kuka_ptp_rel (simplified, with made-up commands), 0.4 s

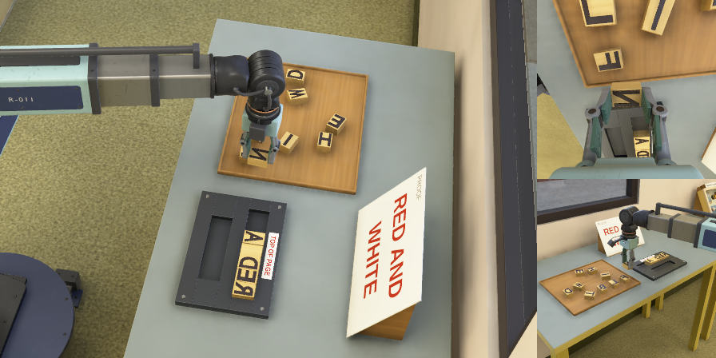R joints -14 90 88 78 0 -90 -71, 656 155 80, 0 0 -100, 100 -8 -1, 41. Torso joints 640. Camera 770 -988 1439, -5 62 -78, 99 15 6

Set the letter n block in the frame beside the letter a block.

PTP_REL {A1 7.76, A2 -0.68, A3 -1.1, A4 -0.9, A5 0.31, A6 0.71, A7 -9.71}
GRIP(25.9)
